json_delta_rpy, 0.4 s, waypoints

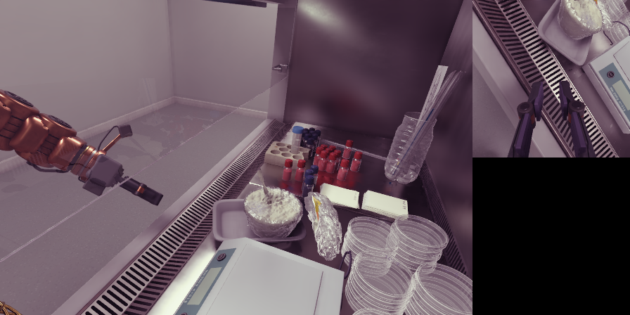R 574 -41 85, 77 -22 -59, 14 -85 50, 21. Camera 559 -549 439, 33 82 -46, 93 -35 4

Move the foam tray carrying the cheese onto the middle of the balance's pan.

{"arm": {"position": {"x": 36.6, "y": -16.0, "z": 1.3}, "rotation": {"roll": -3.8, "pitch": -15.0, "yaw": -18.6}}}
